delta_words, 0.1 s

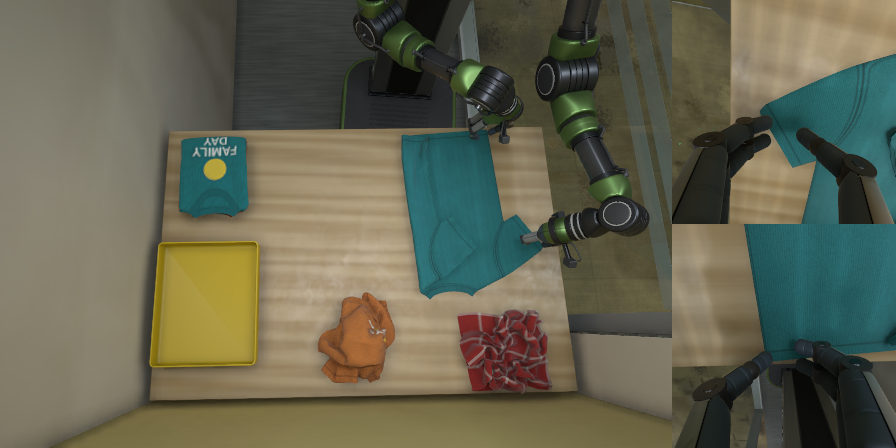R 409 1048 494, -2 100 0, -100 -2 -9, 24, tips 0 -21 146, 12 20 147, -12 20 147. L 520 1049 198, 1 100 0, -100 1 -9, 26, tips 0 22 146, 12 -21 146, -12 -21 147. Base. Camera 1093, 1 97 22, 100 -1 0

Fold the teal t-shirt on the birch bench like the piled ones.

R right 3 down 1 tipaway 0 open 1t500500500i500500500m500500500 L down 1 away 1 tipaway 0 close 1t500500499i500500500m500500500
